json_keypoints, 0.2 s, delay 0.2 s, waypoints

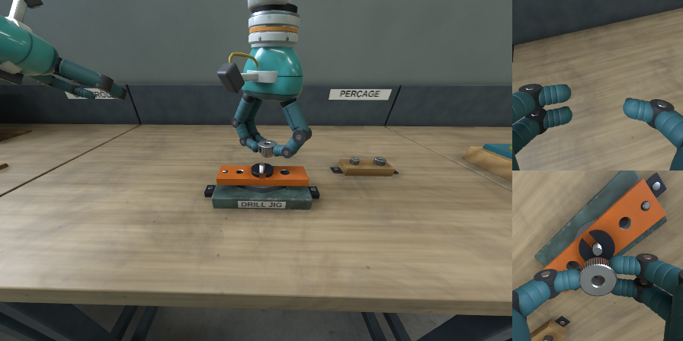R 463 -19 935, 1 1 -100, 64 77 1, 22, tips 0 -21 129, 12 18 130, -12 17 130. L 552 284 1016, 79 -21 -58, -32 -94 -9, 45, tips 0 32 129, 12 -31 130, -12 -30 130. Base. Head 0 32. Camera 198 0 1064, 85 0 -53, 0 -100 0
{"right": {"points": [462.3, -20.4, 1055.2, 450.0, -35.4, 934.9, 476.9, -3.2, 935.5], "thumb": [0.0, -21.3, 128.7], "index": [11.5, 17.9, 130.0], "middle": [-11.5, 17.4, 130.1]}, "left": {"points": [457.1, 308.9, 1085.8, 541.1, 252.9, 1013.1, 562.1, 314.3, 1019.3], "thumb": [0.0, 31.6, 129.3], "index": [11.5, -30.8, 130.1], "middle": [-11.5, -30.5, 130.1]}, "base": [0.0, 0.0, 0.000], "head": [0.001, 0.558]}

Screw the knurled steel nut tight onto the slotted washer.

{"right": {"points": [452.3, -13.5, 1040.0, 445.9, -21.3, 919.7, 463.1, -0.6, 920.4], "thumb": [0.0, -4.7, 119.6], "index": [11.5, 3.0, 122.9], "middle": [-11.5, 2.5, 122.9]}, "left": {"points": [457.0, 308.9, 1085.4, 540.9, 252.7, 1012.8, 562.0, 314.7, 1018.9], "thumb": [0.0, 32.2, 129.4], "index": [11.5, -30.0, 130.1], "middle": [-11.5, -29.8, 130.1]}, "base": [-0.5, 0.2, 0.000], "head": [-0.001, 0.557]}
